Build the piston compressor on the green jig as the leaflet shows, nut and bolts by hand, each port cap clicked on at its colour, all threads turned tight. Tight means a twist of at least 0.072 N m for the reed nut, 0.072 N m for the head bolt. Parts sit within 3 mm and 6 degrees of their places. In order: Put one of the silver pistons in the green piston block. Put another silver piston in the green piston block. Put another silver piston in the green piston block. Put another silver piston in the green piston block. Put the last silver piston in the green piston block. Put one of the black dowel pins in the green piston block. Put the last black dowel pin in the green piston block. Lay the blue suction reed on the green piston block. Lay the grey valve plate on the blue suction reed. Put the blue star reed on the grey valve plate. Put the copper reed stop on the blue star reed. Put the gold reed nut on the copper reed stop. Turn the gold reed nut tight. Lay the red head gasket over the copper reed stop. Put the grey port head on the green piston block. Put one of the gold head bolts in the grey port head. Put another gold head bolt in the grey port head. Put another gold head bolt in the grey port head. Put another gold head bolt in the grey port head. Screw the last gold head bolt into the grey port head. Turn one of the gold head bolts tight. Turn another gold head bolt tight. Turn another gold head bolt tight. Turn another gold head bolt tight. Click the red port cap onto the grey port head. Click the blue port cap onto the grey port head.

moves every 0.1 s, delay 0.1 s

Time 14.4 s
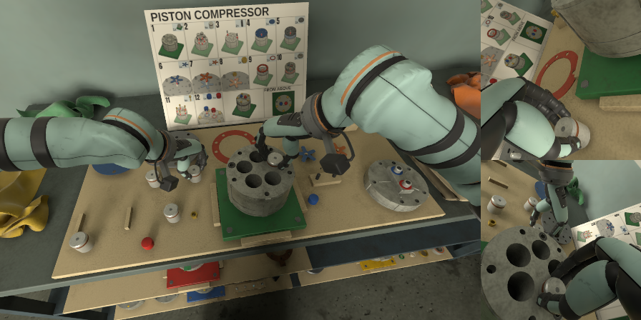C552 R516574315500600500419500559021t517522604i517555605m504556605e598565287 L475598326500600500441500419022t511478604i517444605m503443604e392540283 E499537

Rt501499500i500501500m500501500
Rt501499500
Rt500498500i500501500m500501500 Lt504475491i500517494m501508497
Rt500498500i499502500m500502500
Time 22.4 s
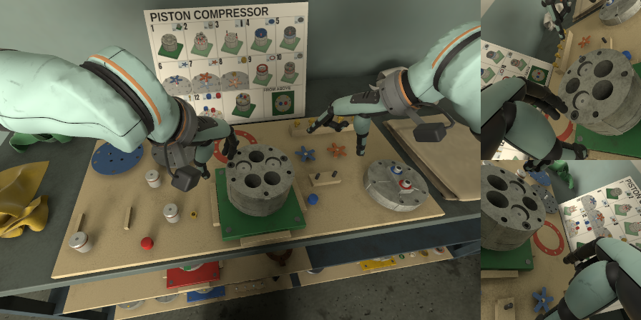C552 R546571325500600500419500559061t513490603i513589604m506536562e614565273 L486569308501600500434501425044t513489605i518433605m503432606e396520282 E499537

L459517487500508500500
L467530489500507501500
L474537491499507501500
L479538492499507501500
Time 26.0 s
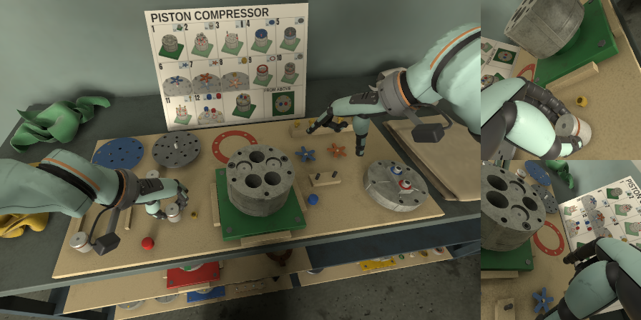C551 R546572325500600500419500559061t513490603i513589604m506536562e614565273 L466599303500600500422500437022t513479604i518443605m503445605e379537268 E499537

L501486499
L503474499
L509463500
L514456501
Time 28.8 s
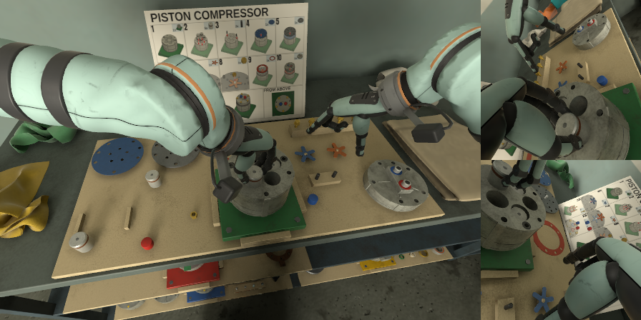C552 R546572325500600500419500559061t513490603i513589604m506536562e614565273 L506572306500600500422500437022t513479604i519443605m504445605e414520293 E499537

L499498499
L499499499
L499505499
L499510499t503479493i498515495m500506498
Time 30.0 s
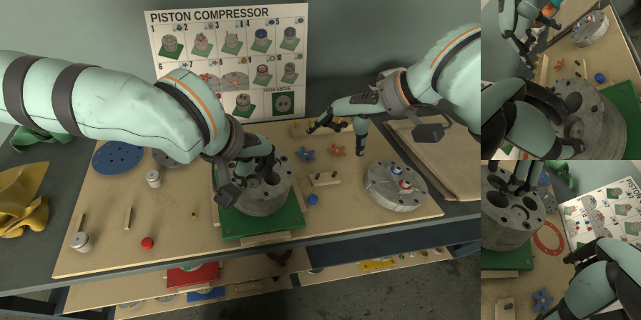C551 R546572325500600500419500559061t513490603i513589604m506536562e614565273 L506575306500600500422500437032t513483605i519438606m503440605e414522294 E499537

Li499498500
Li499501500m500497500
Lt500499500
L498497499t500501500i500499500m500495500
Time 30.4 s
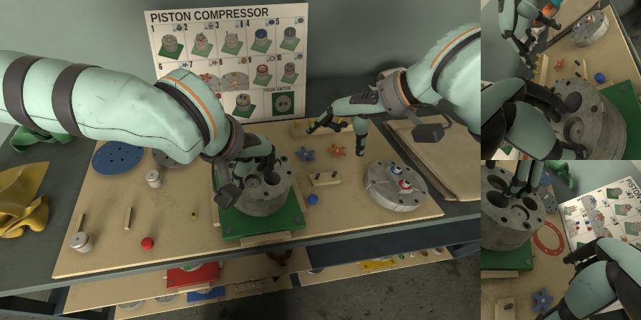C551 R546572325500600500419500559061t513490603i513589604m506536562e614565273 L506575306500600500422500437041t513488605i518434606m503436605e414522294 E499537

L492492501500499500500i500498500m500495500
L483488504500498500500m500498500
L468491508500496500500
L456496512500495500500
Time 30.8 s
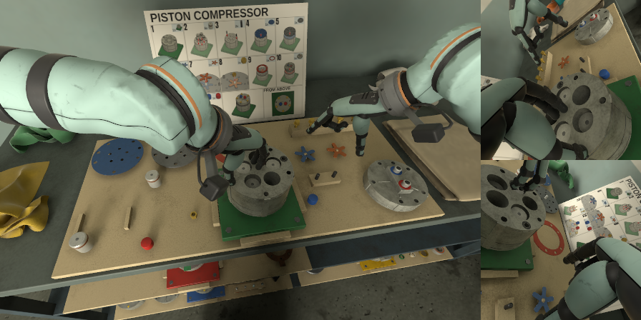C551 R546572325500600500419500559061t513490603i513589604m506536562e613565273 L501572308500600500423500436045t513489605i518433606m503431605e410521291 E499537

L451499514500494500500
L451501514500494500500
L452503513500494501500
L452507513500494501500
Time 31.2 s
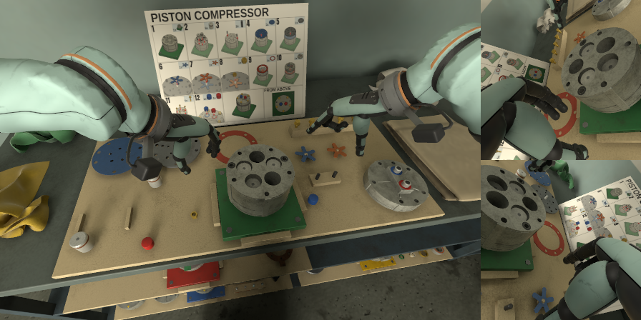C551 R546572325500600500419500559061t513490603i513589604m506536562e614565273 L480572315501600500429501429045t513489605i518432606m503432605e393522281 E499537

L455515513500494501500
L459523512500494500500
L464530510500494500500
L469532509500494501500
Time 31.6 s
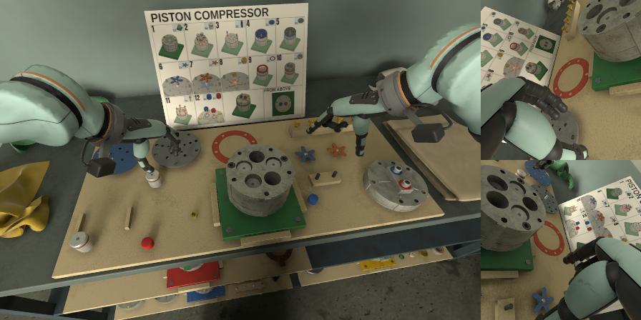C551 R546572325500600500419500559061t513490603i513589604m506536562e614565273 L459583321501600500437500422045t513489605i518432606m503432605e380528267 E499537

L476527507500495501500
L483519504
L491509501501499500500
L497502499501499500500
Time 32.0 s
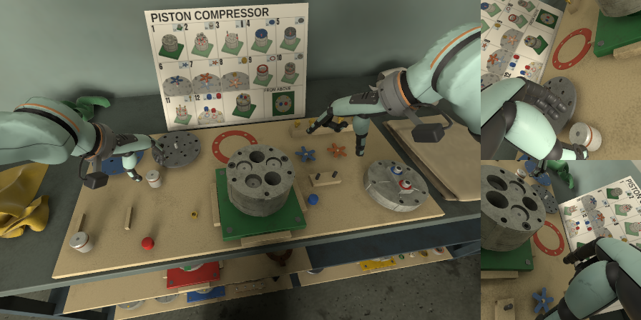C551 R546572325500600500419500559061t513490603i513589604m506536562e614565273 L451592324500600500441500420045t513489605i518432606m503432605e378531264 E499537

hold
L501498499
hold
hold
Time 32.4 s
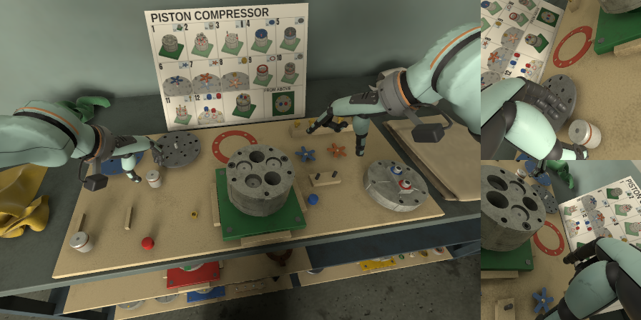C551 R546572325500600500419500559061t513490603i513589604m506536562e614565273 L451592324500600500441500419045t513489605i518432606m503432605e377532264 E499537

hold
L501498499
hold
hold
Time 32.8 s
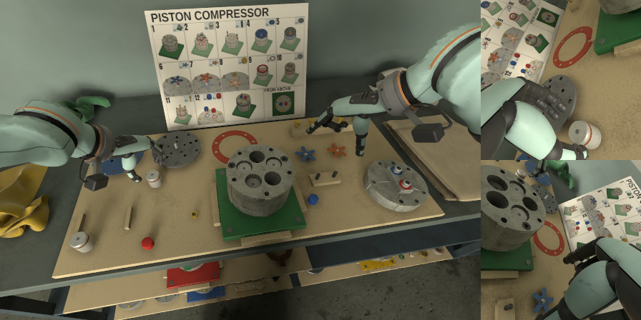C551 R546572325500600500419500559061t513490603i513589604m506536562e614565273 L451592324500600500441500419045t513489605i518432606m503432605e377532264 E499537

hold
L501506501
L501513502
L501514501
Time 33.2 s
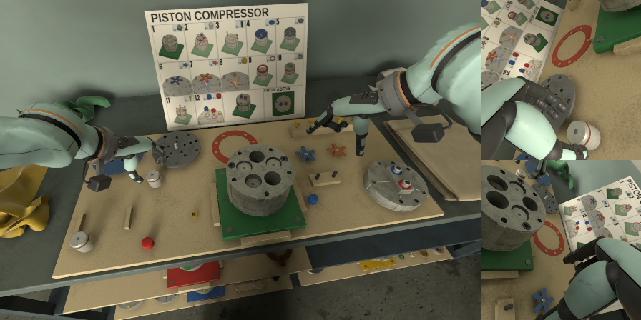C551 R546572325500600500419500559061t513490603i513589604m506536562e614565273 L451595324500600500441500419045t513489605i518432606m503432605e377532265 E499537

L501511499
L500505498
L500500499
hold
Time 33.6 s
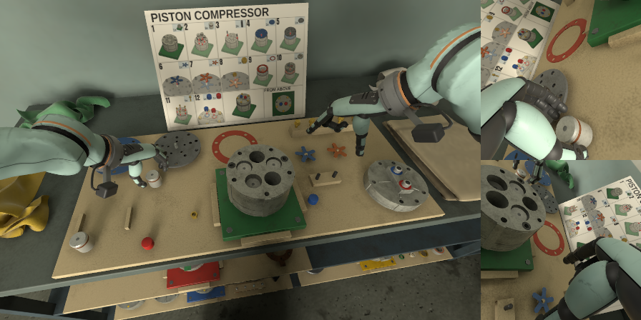C551 R546572325500600500419500559061t513490603i513589604m506536562e614565273 L451599324500600500441500419045t513489605i518432606m503432605e378535266 E499537

Lt500497500i500503500m500503500
Lt500494500i500505500m500505500
Li500505500m500505500
Lt500495500i500506500m500505500
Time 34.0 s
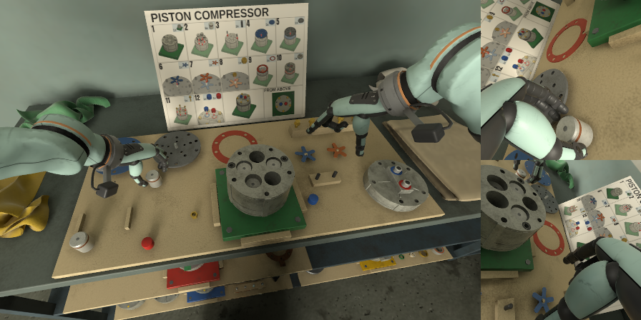C551 R546572325500600500419500559061t513490603i513589604m506536562e614565273 L451599325500600500441500419038t513486605i518436606m503435605e378535266 E499537

Lt500496500i500506500m500505500
Lt500496500i500506500m500505500
Lt500495500i500506500m500505500
Lt500498500i500506500m500505500
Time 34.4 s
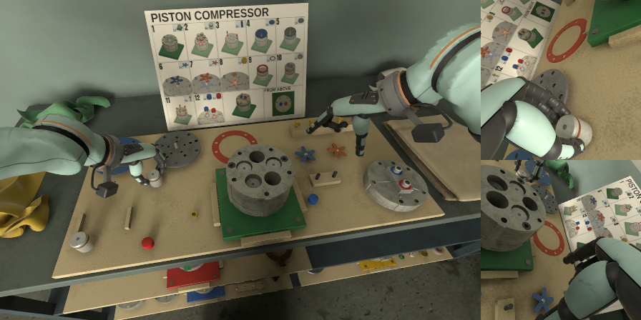C551 R546572325500600500419500559061t513490603i513589604m506536562e614565273 L451599325500600500441500419027t513481605i518443606m503442605e378535266 E499537

Lt500500499i500501499m500505500
Lm500505500
Lt500493499i499506499m500501500
Lt501482496i499512497m500502498
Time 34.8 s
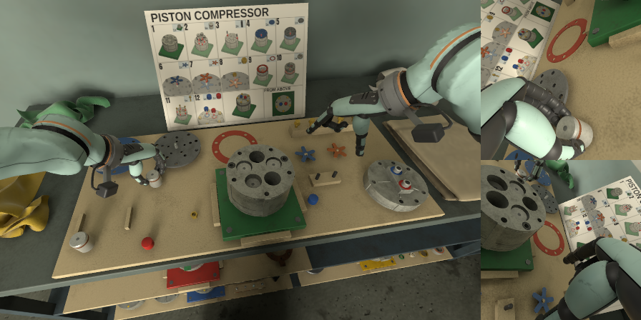C551 R546572325500600500419500559061t513490603i513589604m506536562e614565273 L451599325500600500441500419026t513483604i518444605m503446606e378535266 E499537

Lt501477494i499515496m500504498
Lm501506497
Lt502479494i499515495
Lt503479494i499516495
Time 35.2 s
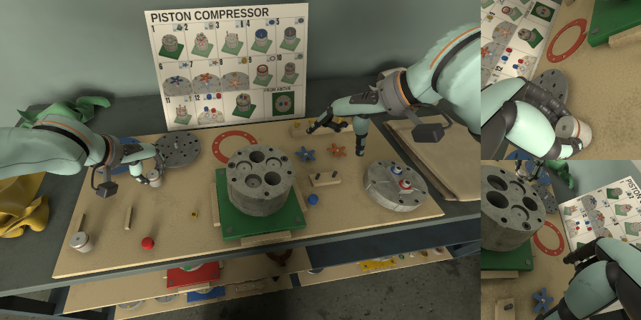C551 R546572325500600500419500559061t513490603i513589604m506536562e614565273 L451599325500600500441500419023t512480604i518445606m503445605e378535266 E499537

Lt503478494m500506498
L500496499t503477493
L501486499i500516494
L504474499t503476493i500517494m500507498e504485502
